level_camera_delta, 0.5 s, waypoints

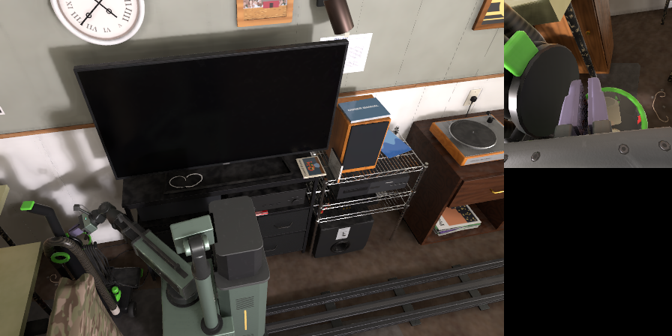R -840 1424 990, -83 32 -47, -46 9 88, 6. Base. Camera 2133, 0 71 70, 100 0 0

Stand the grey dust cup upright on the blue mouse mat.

R508546532506556468534 B500500500
